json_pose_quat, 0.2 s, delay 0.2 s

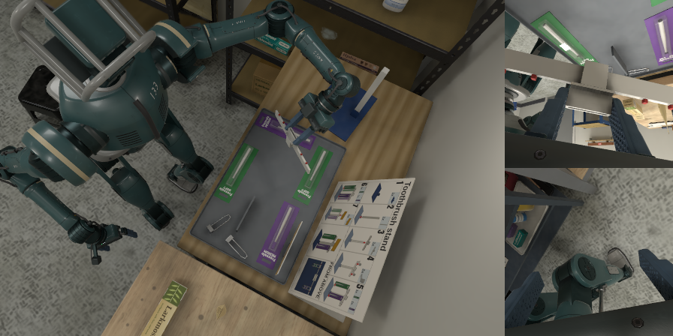R 164 -310 663, 26 19 -94, -45 -84 -30, 110. L 460 267 1073, -22 -64 -74, 86 -49 17, 47. Base. Camera 596 -206 2002, -16 31 -94, 78 62 7
{"right": {"position": [0.164, -0.310, 0.663], "rotation": [0.129, -0.954, 0.251, -0.105], "gripper": 0.110}, "left": {"position": [0.460, 0.267, 1.073], "rotation": [0.248, 0.821, 0.441, -0.265], "gripper": 0.047}, "base": [0.000, 0.000, 0.000]}

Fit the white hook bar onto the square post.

{"right": {"position": [0.165, -0.310, 0.663]}, "left": {"position": [0.481, 0.340, 1.129], "rotation": [0.343, 0.661, 0.628, -0.223], "gripper": 0.037}}
